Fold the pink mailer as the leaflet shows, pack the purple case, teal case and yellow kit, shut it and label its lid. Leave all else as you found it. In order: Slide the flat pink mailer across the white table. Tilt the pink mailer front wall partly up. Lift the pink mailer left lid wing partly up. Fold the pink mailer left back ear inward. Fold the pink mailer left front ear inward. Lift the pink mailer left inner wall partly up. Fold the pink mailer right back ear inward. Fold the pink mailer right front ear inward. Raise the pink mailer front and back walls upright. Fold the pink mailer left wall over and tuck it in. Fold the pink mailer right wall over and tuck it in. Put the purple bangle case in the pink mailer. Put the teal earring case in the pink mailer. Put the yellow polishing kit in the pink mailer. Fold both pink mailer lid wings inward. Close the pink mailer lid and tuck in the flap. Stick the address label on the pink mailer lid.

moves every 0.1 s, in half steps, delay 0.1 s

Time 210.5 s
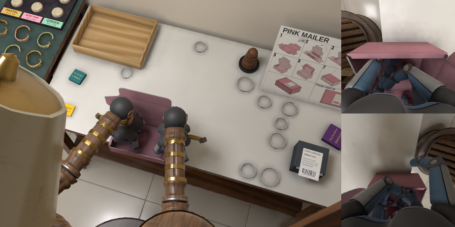C566 R501864380498600501414499449000t500535622i557500679m491548682r456512681e502786276 L456871393499600501450499587000t500465622i509497673m503477673r478507672e397786309

R525490493
hold
R515494496
R509504498499502496500 L482526494
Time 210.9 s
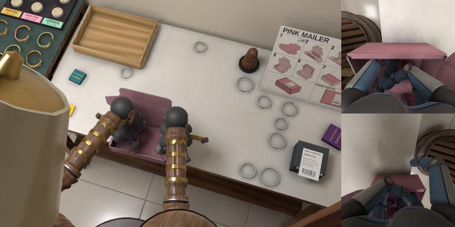C566 R503863379500600500414500449000t500535622i557500679m494545682r459509681e502786275 L456871393498600501450498587000t500465622i509497673m503477672r478507672e397786308

R504514499498502491500 L484526492
R500524500496500485500
R500532500496500482500 L485526494
R499528498497502487500r510491497 L487526493
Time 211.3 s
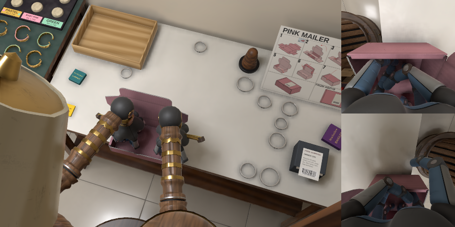C566 R501866380508600499414506450000t500535620i557500679m498540680r465506678e501785278 L456871393498600501451498587000t500465622i509497673m503478672r478507672e398786309

R496522498m508487496r511491497 L488526491
R490522500t500499503 L491526492
R483522501t500499505m508487496 L492526493
R478522502495500491500t500499507m507487495r508492497
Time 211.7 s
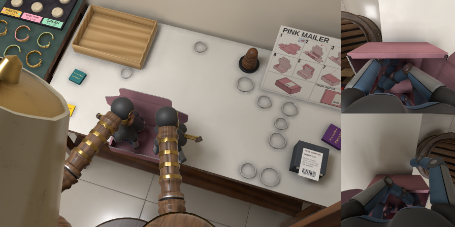C566 R499867381508600498414506450000t500535617i557500679m504534679r471501677e501785279 L456871393499600501451499587000t500465622i509499673m503479672r479508672e398786309

R478520502t500499508m505489495
R480516500
R484512500t500495512
R496494495502500509500t500492515
